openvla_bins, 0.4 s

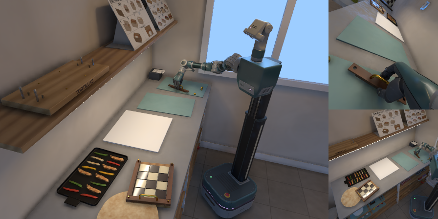R 132 -203 2158, -4 85 53, -60 41 -69, 19, tips 15 29 124, 24 62 126, 7 63 125, -10 40 62, -21 39 56. Base. Camera 1009, 3 -84 -53

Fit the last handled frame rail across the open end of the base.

140 93 114 127 151 143 11 128 128 127 128 127 127 128 127 127 128 128 126 127 128 126 128 128 128
